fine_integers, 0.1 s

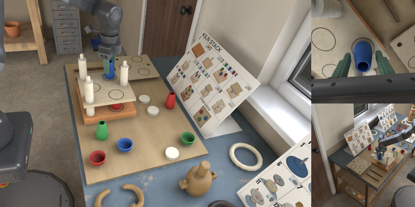R 480 226 159, 0 0 -100, 48 88 0, 52. Base. Camera 386 -615 724, 27 70 -66, 96 -25 13
48029,22563,15886,-7693,-30440,-64,5167,0,0,0

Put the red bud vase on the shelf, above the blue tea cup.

48048,22579,16507,-7695,-30443,-94,5167,-5,-3,0
